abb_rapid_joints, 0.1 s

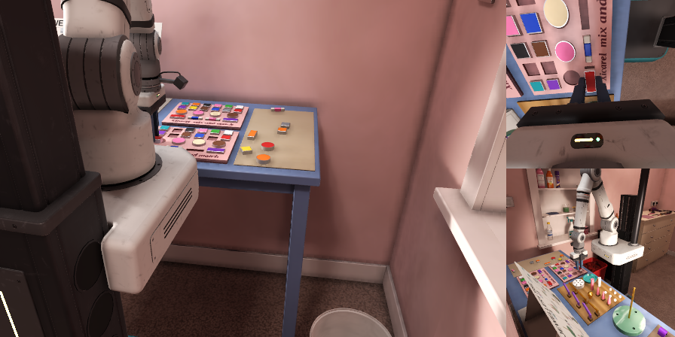R joints -14 29 140 0 12 -80, 386 80 825, -1 0 -100, -100 -7 1, 19. Torso joints 500. Base. Camera -483 -346 1229, 87 16 -47, 20 -98 2
MoveAbsJ [-13.9,28.5,139.6,0.1,12.4,-80.0], vmax, fine, tool0;
g_MoveTo 19.1;
Set_torso [499.5];
Set_base [0.0,0.0,0.0];

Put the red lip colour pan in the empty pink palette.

MoveAbsJ [-14.0,29.8,139.4,0.1,11.3,-79.9], vmax, fine, tool0;
g_MoveTo 13.7;
